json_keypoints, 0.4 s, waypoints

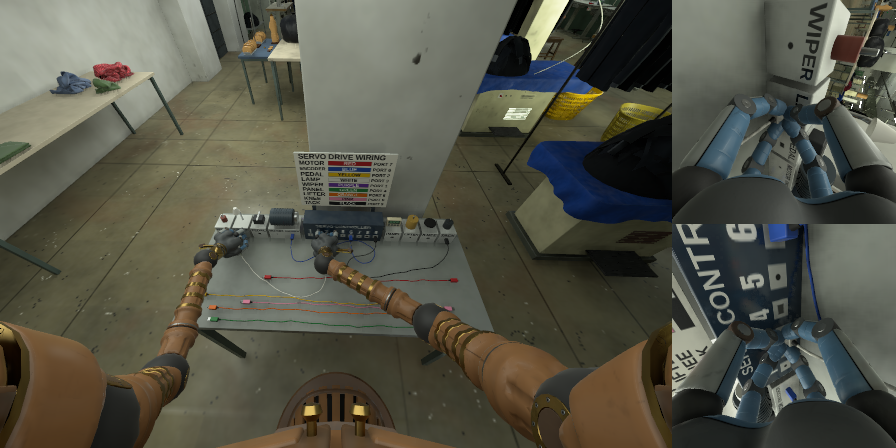R 793 49 53, 84 2 -55, -36 76 -53, 7, tips 0 -11 173, 16 -7 175, -5 15 175, -9 1 172. L 810 481 52, 84 -8 -54, 41 74 54, 7, tips 0 11 173, 15 7 174, -5 -16 175, -9 -1 171. Base. Head 0 50. Camera 114 2 972, 64 0 -77, 0 -100 0
{"right": {"points": [692.7, 46.9, 118.1, 798.1, 38.8, 59.9, 788.4, 59.2, 45.6], "thumb": [0.0, -11.2, 172.9], "index": [15.5, -7.2, 174.6], "middle": [-4.8, 15.1, 175.2], "ring": [-8.7, 0.8, 171.5]}, "left": {"points": [709.4, 490.0, 116.5, 815.5, 490.8, 59.0, 804.2, 470.7, 44.3], "thumb": [0.0, 11.5, 172.7], "index": [15.4, 7.2, 174.4], "middle": [-4.5, -15.5, 174.8], "ring": [-9.1, -0.8, 171.4]}, "base": [0.0, 0.0, 0.000], "head": [-0.001, 0.872]}

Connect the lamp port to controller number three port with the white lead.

{"right": {"points": [676.2, 48.8, 121.5, 786.7, 30.0, 70.8, 766.6, 72.0, 41.3], "thumb": [0.0, -26.8, 178.5], "index": [28.2, -1.7, 179.6], "middle": [1.3, 28.7, 179.6], "ring": [-26.0, -0.2, 178.7]}, "left": {"points": [692.5, 490.8, 119.5, 804.5, 502.0, 69.4, 781.4, 461.1, 39.6], "thumb": [0.0, 27.0, 178.5], "index": [28.6, 1.6, 179.2], "middle": [1.0, -29.0, 178.8], "ring": [-27.6, -0.3, 178.8]}, "base": [0.1, 0.0, -0.001]}
